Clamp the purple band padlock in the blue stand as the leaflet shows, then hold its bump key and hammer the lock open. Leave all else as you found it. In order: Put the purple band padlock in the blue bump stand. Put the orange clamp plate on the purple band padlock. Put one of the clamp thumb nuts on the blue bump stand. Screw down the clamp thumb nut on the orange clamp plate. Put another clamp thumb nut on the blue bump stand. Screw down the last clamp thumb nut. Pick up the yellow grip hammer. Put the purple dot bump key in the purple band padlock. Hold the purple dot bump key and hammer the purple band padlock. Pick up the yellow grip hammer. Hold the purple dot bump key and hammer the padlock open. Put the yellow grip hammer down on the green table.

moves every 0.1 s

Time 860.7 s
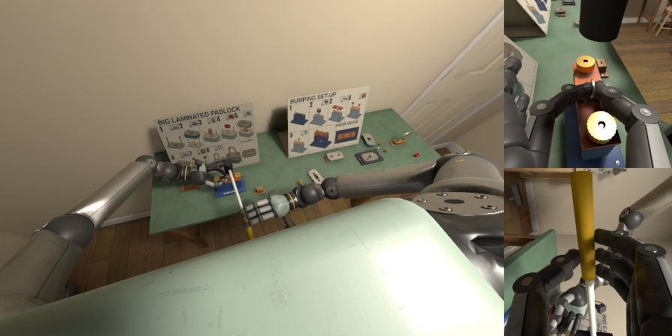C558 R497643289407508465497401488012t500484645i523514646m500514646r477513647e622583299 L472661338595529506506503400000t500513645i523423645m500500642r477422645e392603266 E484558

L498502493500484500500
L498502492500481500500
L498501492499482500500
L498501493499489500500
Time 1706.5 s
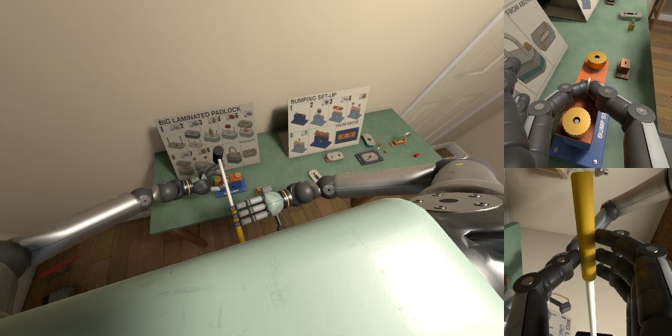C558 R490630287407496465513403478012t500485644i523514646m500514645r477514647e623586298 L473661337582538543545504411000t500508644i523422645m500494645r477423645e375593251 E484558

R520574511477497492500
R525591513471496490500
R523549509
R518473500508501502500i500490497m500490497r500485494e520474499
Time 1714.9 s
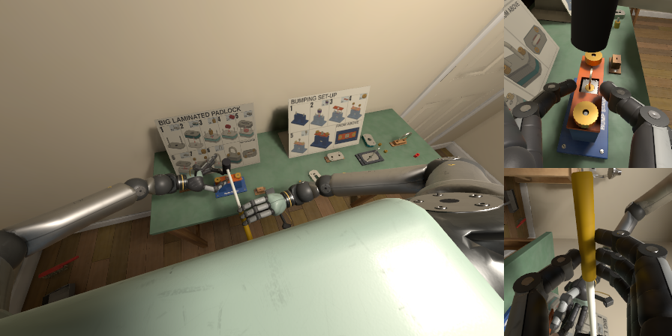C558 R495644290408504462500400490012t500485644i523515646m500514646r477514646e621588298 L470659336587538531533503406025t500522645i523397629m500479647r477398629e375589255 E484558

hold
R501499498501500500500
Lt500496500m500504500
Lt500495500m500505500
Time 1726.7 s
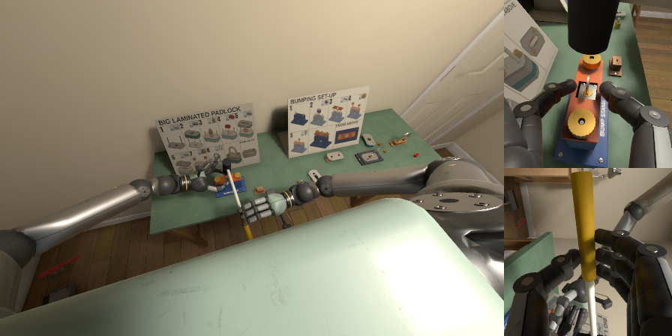C558 R495644290407504462500400490011t500485644i523514646m500514646r477514646e621588298 L472660337587537532533504406025t500522645i523399630m500479647r477399631e376591256 E484558

hold
hold
hold
L495497497
L491495496
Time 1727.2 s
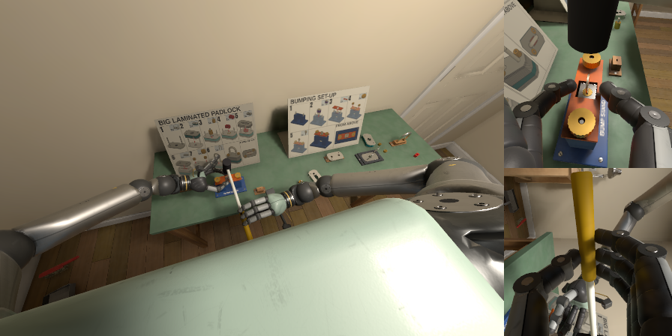C558 R495644290407504462500400490011t500485644i523514646m500514646r477514646e621588298 L471660336587537532533504406025t500522645i523399630m500479647r477399631e375591256 E484558

L493496497
hold
hold
hold
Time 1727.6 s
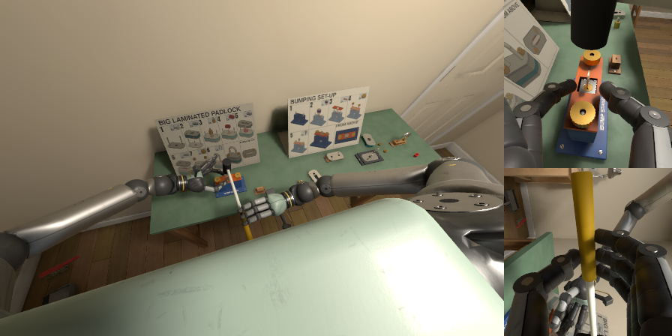C558 R495644290407504462500400490011t500485644i523514646m500514646r477514646e621588298 L469660336587537532533504406025t500522645i523399630m500479647r477399631e374590255 E484558

R505478496507500500500
R507457492514501501500
R491450490517501503500r500489496
R474456490515500504500
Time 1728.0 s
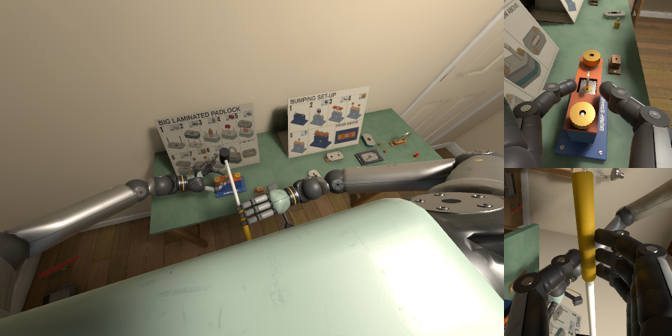C558 R493627288407509465502404472011t500484645i523514646m500514646r477514646e626579297 L469659336587537532533504406025t500522645i523399630m500479647r477399631e374590255 E484558

R479480493507500502500
R494512499496500499500e493508506
R509551506483500495500 Le499497503
R519580512474499492500
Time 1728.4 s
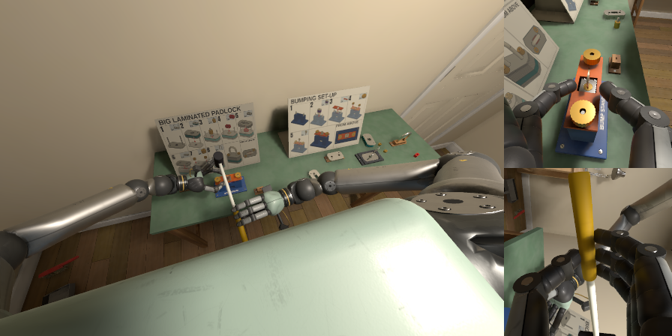C558 R492638289407508463497401485011t500484645i523514646m500514646r477514647e623583299 L470659336587537532533504406025t500522645i523399630m500479647r477399631e375589256 E484558

R524595513470499490500
R523544508485500495500
R522464500511501503500i500493498r500483494
R522415495528501508500i500496499r500480492
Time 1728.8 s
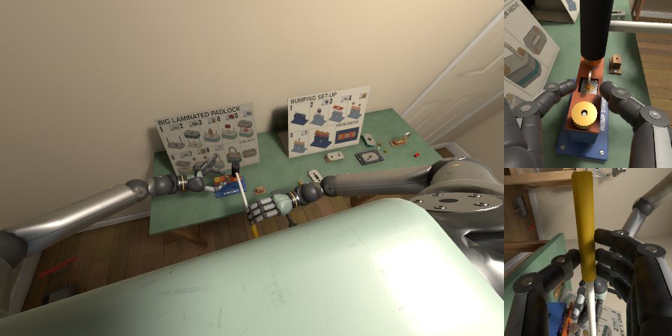C558 R502643291407507463496401491011t500484645i523515647m500514645r477513646e622586297 L470659336587537532533504406025t500522645i523399630m500479647r477399631e374589255 E484558

R506438493521500506500i500489496r500489495
R478505495499500500500e486516511
R468536500488500497500
R480524501492499498500
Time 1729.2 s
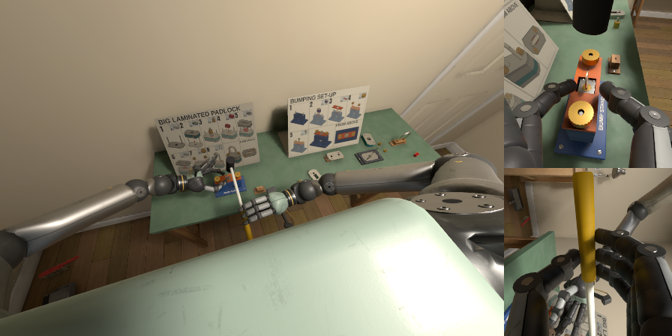C558 R495643291408507463496401490011t500484645i523514646m500514645r477513646e622585299 L469659336587537532533504406025t500522645i523399630m500479647r477399631e374589256 E484558

R495506500
hold
hold
hold
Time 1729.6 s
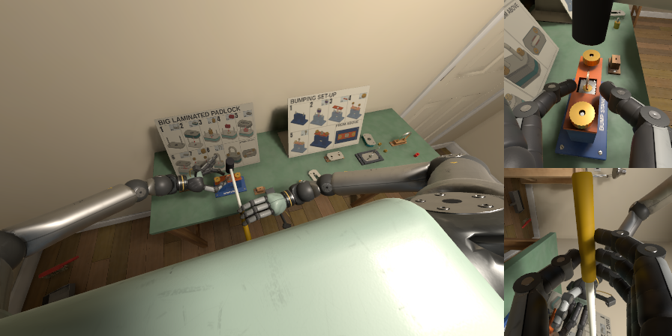C558 R495643290408507462496401490011t500484645i523514646m500514645r477513646e621586300 L469659336587537532533504406025t500522645i523399630m500479647r477399631e374589256 E484558

Lt500499501m500503500r500498498
Lt500496501m500506500
Lt500495500
L500499498t500497500m500501500r500498498
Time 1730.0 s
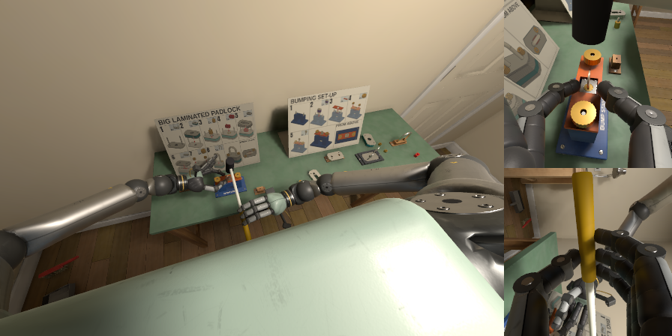C558 R495643291408507462496401490011t500484645i523514646m500514645r477513646e621586299 L470659336587537532533504406017t500519645i523399630m500484647r477400631e374589255 E484558

Lt500495498i500500499m500507497r500499499
Ri500488495m500488495 Lt500498500i500499499m500501500r500498498
L501500499t500498499m500504499
L505502501t500495499i500499499m500507498r500499499
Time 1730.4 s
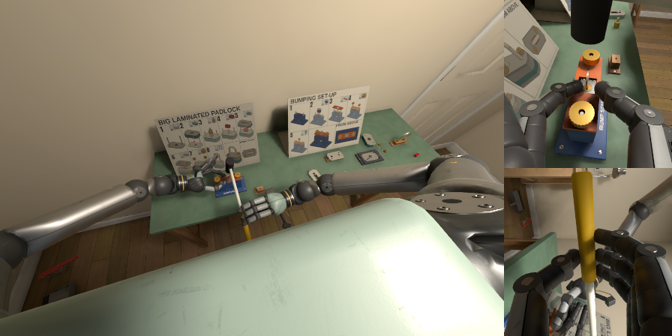C558 R495643291408507462496401490011t500484645i523514646m500514645r477513646e621586299 L470659336587537532533504406011t500516644i523400632m500488646r477400632e374589256 E484558

L509503503t500499500i500496497m500499500r500496496
L507501502m500497501r500496496
Li500497497m500495502r500496496
Lt500501501r500497498
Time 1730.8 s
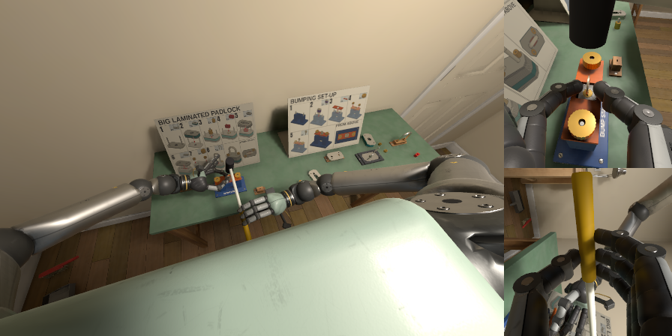C558 R495643291408507462496401490011t500484645i523514646m500514645r477513646e621586299 L472660337587537532533504406011t500515644i523398629m500486647r477401632e375590257 E484558

hold
L499500499500500499500r500497497
L499500499501500496500
L499500499502500494500
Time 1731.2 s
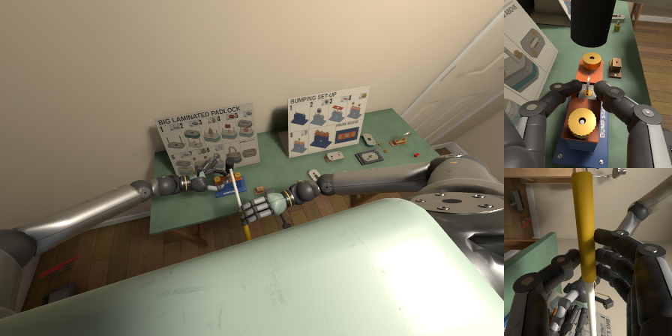C558 R495643291408507462496401490011t500484645i523514646m500514645r477513646e621586299 L472660337589533532533504406012t500516645i523397629m500486647r477398629e376591257 E484558

L499500499501500495500
hold
hold
Rm500489496r500490496 L500499499
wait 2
L500499499500500501500
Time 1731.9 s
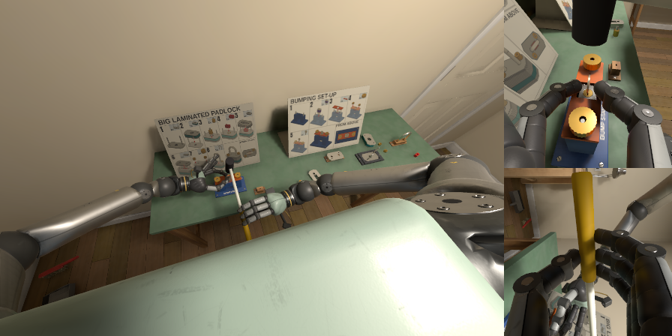C558 R495643291408507462496401490011t500484645i523514646m500514645r477513646e621586299 L472660337589531533533503406012t500516645i523397629m500486647r477397629e377593256 E484558

hold
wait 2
Lt500498500m500502500
Lt500494500m500506500
hold
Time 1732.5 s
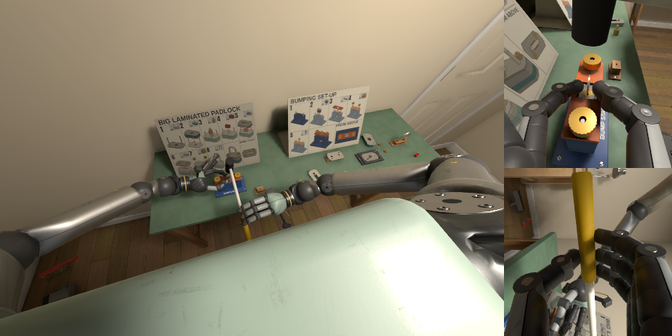C558 R495643291408507462496401490011t500484645i523514646m500514645r477513646e621586299 L472660337589531533533503406006t500513645i523397629m500489647r477397629e376592256 E484558

Lt500494500m500506500
Lt500494500m500506500
Lt500497499m500505498
Lt500490495i500504503m500516492r500504503
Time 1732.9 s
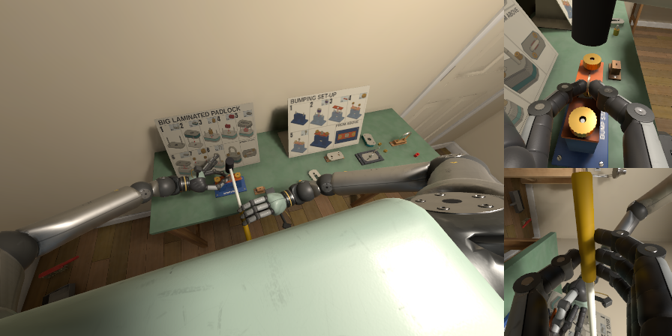C558 R495643291408507462496401490011t500484645i523514646m500514645r477513646e621586299 L472660337589531533533503406000t500509645i523398629m500493647r477398629e376592256 E484558

Lt500482490i500506505m500527483r500506505
Lt500478487i500506505m500532478r500506505
Lt500479488i500506505m500531479r500506505
Li500506505m500532479r500506505
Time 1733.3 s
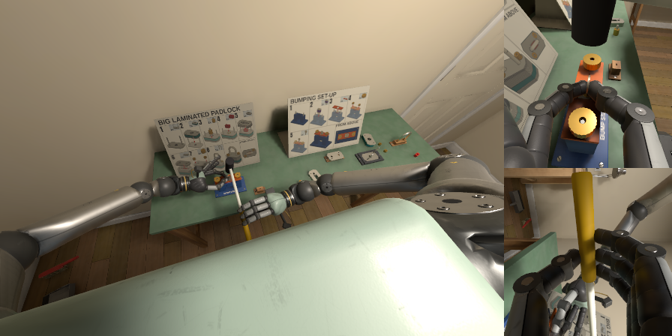C558 R495643291408507462496401490011t500484645i523514646m500514645r477513646e621586299 L472660337589531532533503406000t500507644i523405635m500494646r477405635e376592256 E484558

Li500507505r500507505
Li500507504r500507504
Li500507504r500507504
Li500507504r500507504
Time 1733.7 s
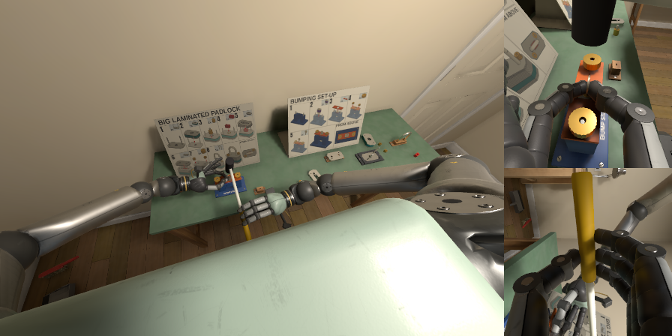C558 R495643291408507462496401490011t500484645i523514646m500514645r477513646e621586299 L472660337589531533533503406000t500507644i523413640m500494646r477413640e376592256 E484558

Li500507504r500507504
Li500507504r500507504
R505499500
R514499502
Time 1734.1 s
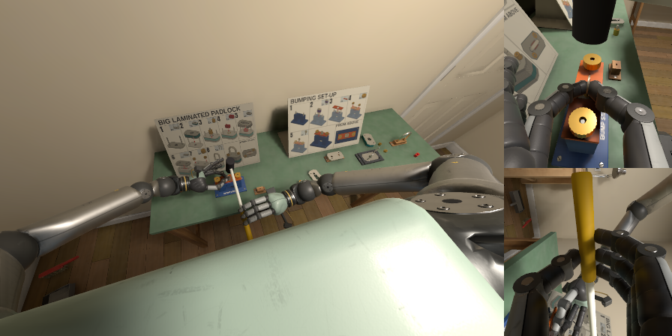C558 R497643291408507462496401490011t500484645i523514646m500514645r477513646e621586299 L472660337589531532533503406000t500507644i523420645m500494646r477420645e376592256 E484558

R524499505
R530499506
R536500510501500499500
R540502514500499499500
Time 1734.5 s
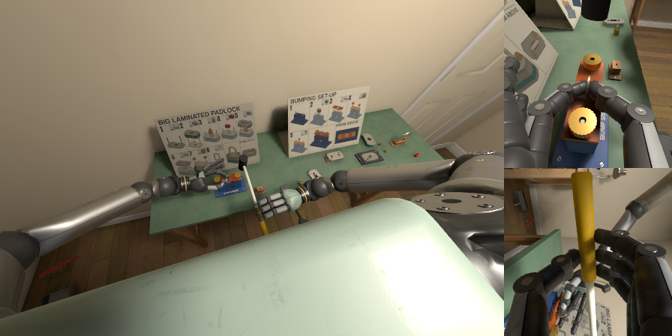C558 R511643295408509462495401490011t500484645i523514646m500514645r477513646e627578296 L472660337589531533533503406000t500507644i523421645m500494646r477421645e376592256 E484558

R542505518500499499500
R541507521500498498500
R542509523499498497500
R541509524499498497500
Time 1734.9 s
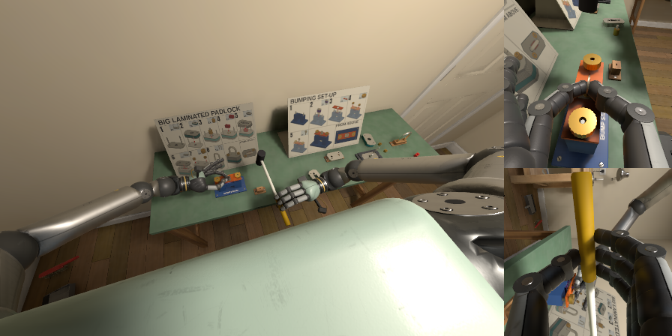C558 R530647305409511460491401492011t500484645i523514646m500514645r477513646e630572294 L472660337589531533533503406000t500507644i523421645m500494646r477421645e376592256 E484558

R540509523499498498500
R540509523499498498500
R539510525499498497500
R536511528499498497500
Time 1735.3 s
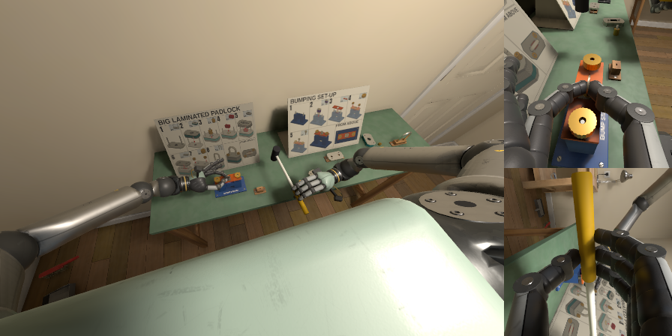C558 R547652316410514458488401494011t500484645i523514646m500514645r477513646e628571298 L472660337589531533533503406000t500507644i523421645m500494646r477421645e376592256 E484558

R524510534498499498500i500487495m500490497
R509510542496501498500
R497510545495502498500
R491510546495502498500
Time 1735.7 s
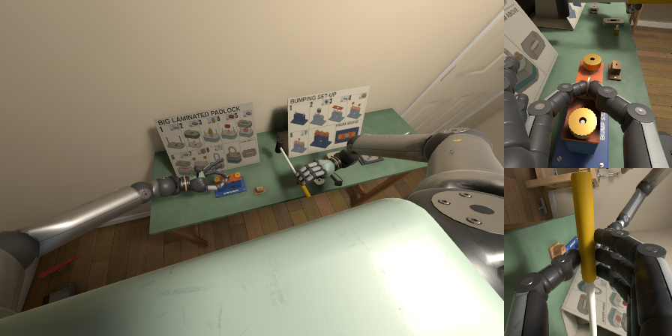C558 R552656335410513459485401501012t500484645i523514646m500514645r477513646e618576310 L472660337589531532533503406000t500507644i523421645m500494646r477421645e376592256 E484558

R490509547495503498500
R489510546495503497500
R489514538498502493500
R489518524503500488500
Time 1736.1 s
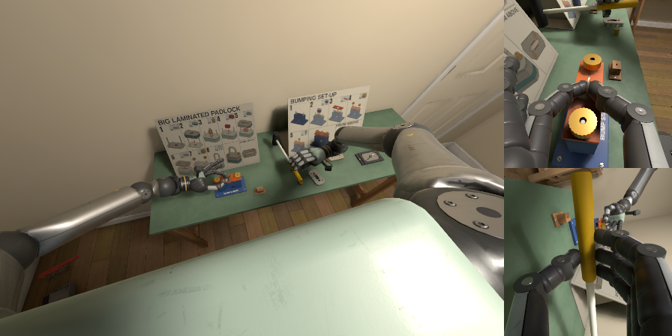C558 R548662353410518461477403507012t500484645i523514646m500514646r477514646e601583321 L472660336589531532533503406000t500507644i523421645m500494646r477421645e376592255 E484558

R491518510506499484500
R491515501509499482500
R492512497511499482500
R493510496512499483500e522485492
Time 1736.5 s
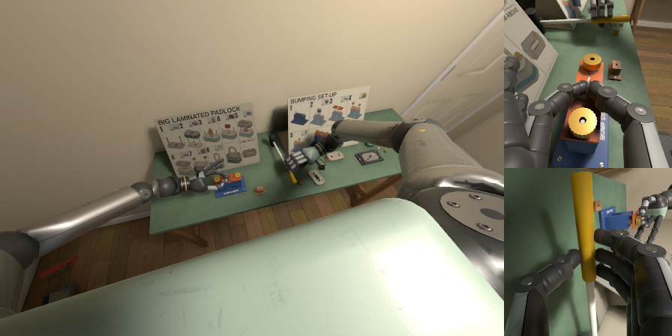C558 R545670354419546463453412494012t500484645i523514646m500514646r477514646e603579321 L472660337589531533533503406000t500507644i523421645m500494646r477421645e376592256 E484558

R493509496512499483500e520485492
R493508497512499483500e515486495
R492507497511499482500
R492506497510500482500
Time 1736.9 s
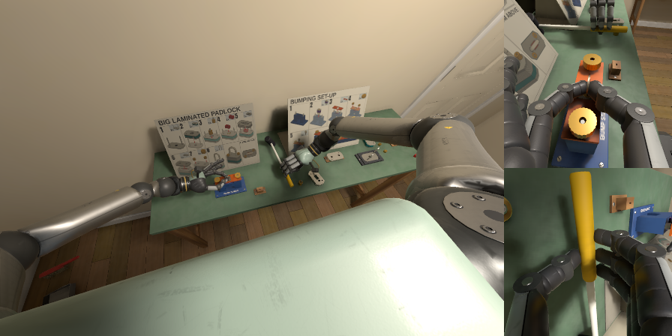C558 R542675353435570471432429481012t500484645i523514646m500514646r477514647e611573318 L472661337589531532533503406000t500507644i523421645m500494646r477421645e376592256 E484558

R493505497509501482500
R492505496509501482500
R492504497508501481500
R492503497506501481500
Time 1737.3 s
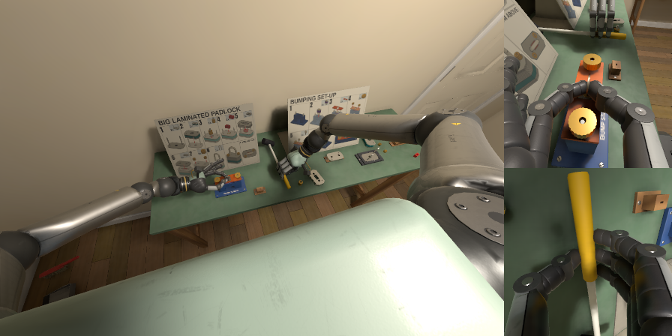C558 R539678352457588481415453475012t500485645i523514646m500514646r477515647e612570318 L472661337589531533533503406000t500507644i523421645m500494646r477421645e376592256 E484558

R492503497506501481500
R492503496505501481500
R492502496505501481500
R493502497504501482500
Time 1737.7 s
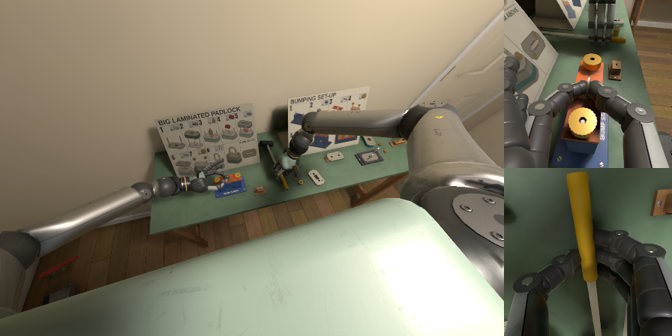C558 R537680352483598489406480474012t500485645i523513646m500514646r477515647e604570324 L472661337589531532533503406000t500507644i523421645m500494646r477421645e377592256 E484558

R495501498503500484500i500489495r500487495
R495500498502500486500e469499518
R496500498501501488500
R496500498501501489500
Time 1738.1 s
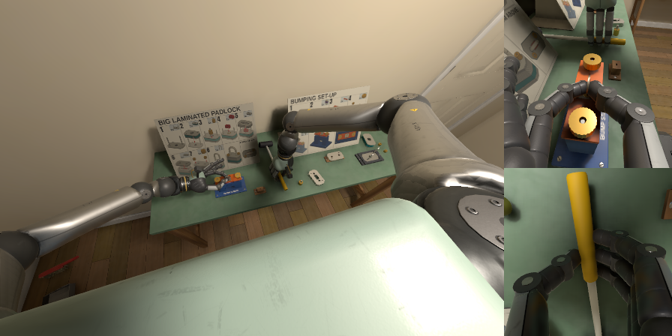C558 R536680351503600492403500474012t500485645i523513646m500514646r477515647e593570331 L472661337589531532533503406000t500507644i523421645m500494646r477421645e377592256 E484558

R497500498501500491500
R498500498501500493500
R499499498501500496500
hold
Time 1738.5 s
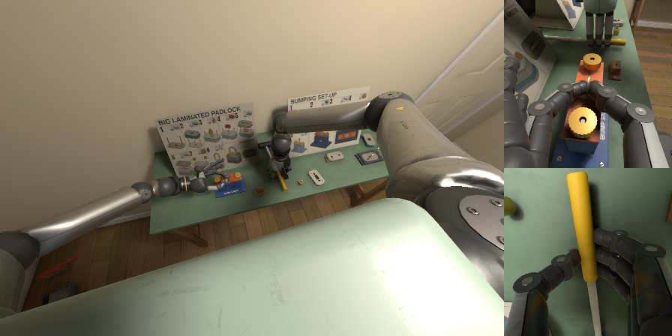C558 R535680351511599493404509474012t500485644i523513646m500514646r477515647e586570334 L472661336589531532533503406000t500507644i523421645m500494646r477421645e377592256 E484558

R500499499500500499500
hold
hold
R500500499500501498500
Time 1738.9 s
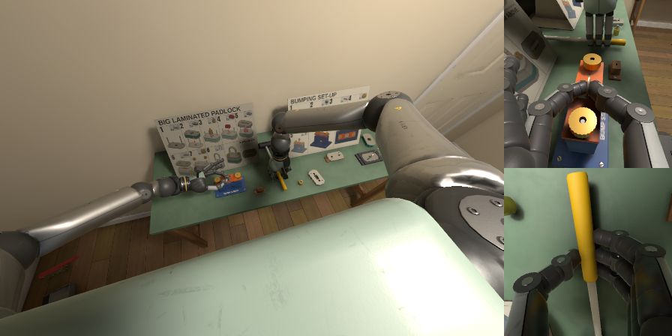C558 R535680351512599493404510474012t500485644i523513646m500514646r477515647e585570334 L472661337589531533533503406000t500507644i523421645m500494646r477421645e377592256 E484558

R500501499501502496500
R499501499501503494500
R499501499502503493500e478499507
R498501499502502493500
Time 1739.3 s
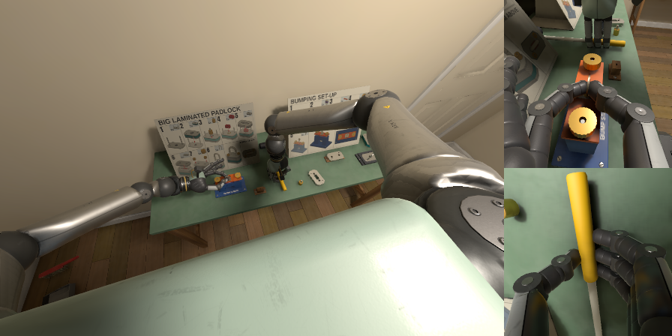C558 R535681351521598495404520478012t500485645i523513646m500514646r477515647e579571336 L472660337589531532533503406000t500507644i523421645m500494646r477421645e377592256 E484558

R498500499502502494500e479497506
R500500499501502495500
R500500499501502496500e484496504
hold
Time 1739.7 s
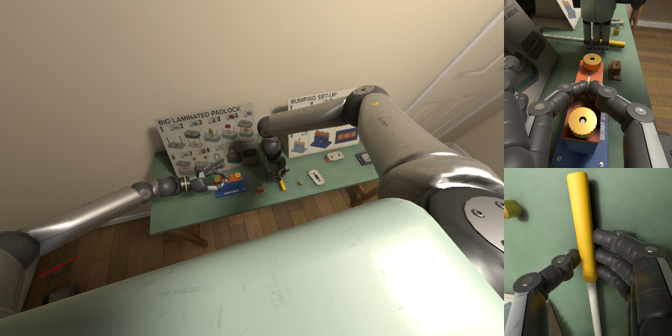C558 R534681352527596497405526481012t500485645i523513646m500514646r477514646e572569338 L472661337589531533533503406000t500507644i523421645m500494646r477421645e377592256 E484558

hold
hold
R501501499t500511495i500495498m500495498r500494498
Rt500499500i500499500m500499500r500499500
Ri500501500m500501500r500501500
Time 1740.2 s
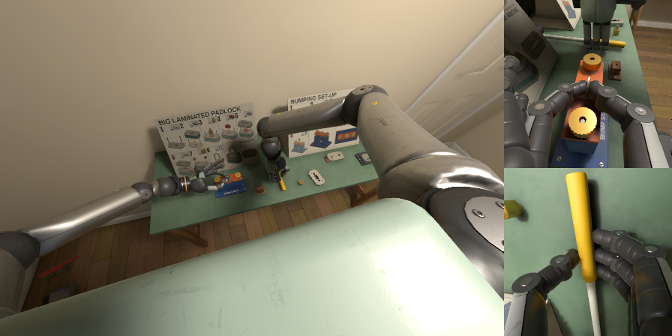C558 R534681352527596497405526481014t500482645i523513646m500514646r477514646e572569338 L472661337589531533533503406000t500507644i523421645m500494646r477421645e377592256 E484558

R501500499
Rt500501499i500502500m500502500r500502500
Rt500500499i500502500m500502500r500502500
Rt500496499i500505500m500505500r500507501
Rt500492500i500508501m500508501r500511501
Rt500492500r500512501
